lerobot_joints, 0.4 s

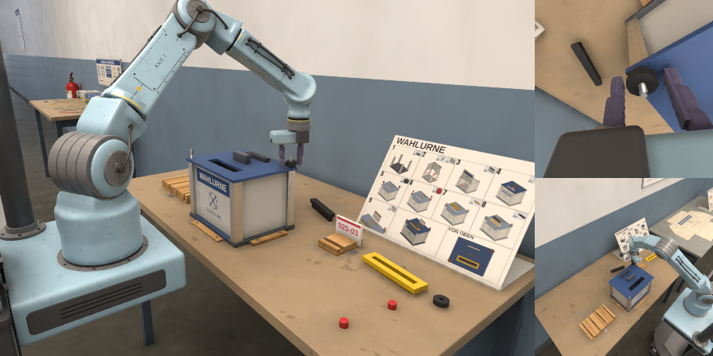R joints -30 45 -40 93 17 64 73, 609 50 1010, 0 0 -100, -93 37 0, 40. Torso joints 587. Camera -97 -738 1297, 58 76 -31, 80 -60 1
{"j1.pos": -30.4, "j2.pos": 45.1, "j3.pos": -40.1, "j4.pos": 93.2, "j5.pos": 16.8, "j6.pos": 63.8, "j7.pos": 72.5, "grip.pos": 56, "t1.pos": 587.3}

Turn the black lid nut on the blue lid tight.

{"j1.pos": -23.4, "j2.pos": 41.4, "j3.pos": -25.5, "j4.pos": 93.1, "j5.pos": 5.9, "j6.pos": 58.9, "j7.pos": 30.6, "grip.pos": 56, "t1.pos": 587.5}
